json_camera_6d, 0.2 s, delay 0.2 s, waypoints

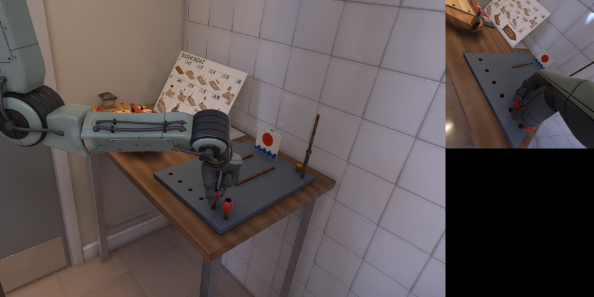R -21 117 783, -10 88 46, 34 -41 85, 19, tips 19 37 149, 31 75 150, 8 76 149, -13 49 74. Base. Camera 1372, 10 -88 -46
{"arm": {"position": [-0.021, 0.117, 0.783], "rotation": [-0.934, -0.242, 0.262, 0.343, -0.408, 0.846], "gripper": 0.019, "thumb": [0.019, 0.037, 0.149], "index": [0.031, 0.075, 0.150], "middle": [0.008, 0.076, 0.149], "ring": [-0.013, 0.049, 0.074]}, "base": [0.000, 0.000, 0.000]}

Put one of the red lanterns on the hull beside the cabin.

{"arm": {"position": [-0.020, 0.104, 0.776], "rotation": [-0.931, -0.250, 0.267, 0.351, -0.404, 0.845], "gripper": 0.005, "thumb": [0.020, 0.041, 0.148], "index": [0.031, 0.072, 0.149], "middle": [0.008, 0.075, 0.149], "ring": [-0.013, 0.049, 0.073]}, "base": [0.000, 0.000, 0.000]}
